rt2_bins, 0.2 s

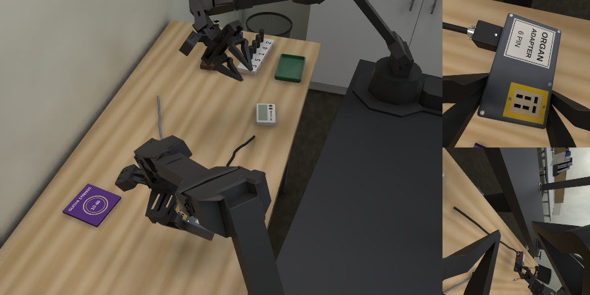R 409 -206 224, -78 36 -52, -53 8 85, 46. L 391 158 90, -25 -15 -96, -10 99 -13, 60. Camera 57 745 929, 29 -67 -69, -92 -40 0

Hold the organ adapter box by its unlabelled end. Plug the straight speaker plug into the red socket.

0 128 127 129 128 128 128 77 130 138 109 138 155 128 64
